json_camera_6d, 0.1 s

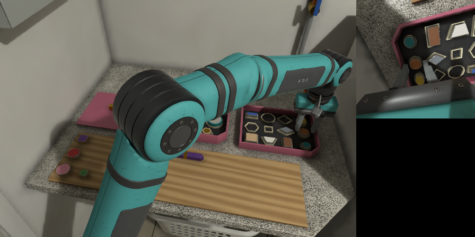R 413 29 898, 2 74 68, -98 -13 17, 38. Camera 678, -2 -74 -68
{"arm": {"position": [0.413, 0.029, 0.898], "rotation": [-0.210, 0.663, -0.718, -0.977, -0.128, 0.168], "gripper": 0.038}}

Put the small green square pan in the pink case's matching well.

{"arm": {"position": [0.381, 0.017, 0.876], "rotation": [-0.219, 0.661, -0.718, -0.976, -0.134, 0.174], "gripper": 0.038}}
